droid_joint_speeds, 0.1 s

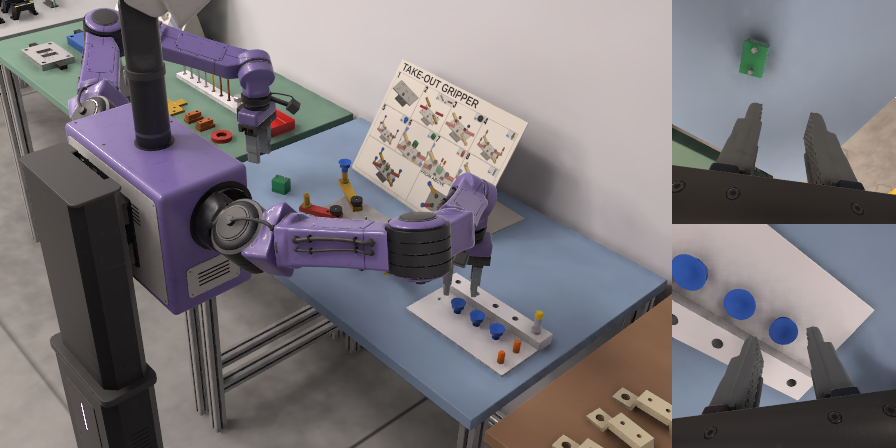R joints 128 66 39 105 -55 -85 11, 479 -363 917, 0 1 -100, -70 71 0, 42. L joints 126 59 53 118 76 92 -41, 444 242 971, 1 0 -100, -91 -42 0, 40. Torso joints 746. Base. Camera -562 -1171 1938, 55 62 -56, 75 -66 1

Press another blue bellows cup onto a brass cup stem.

[0.03, 0.00, -0.02, -0.01, 0.02, 0.00, -0.02, 0.56, 0.01, -0.02, 0.01, -0.01, 0.01, 0.01, 0.00, 0.57, -0.006, 0.000, 0.000, 0.00]
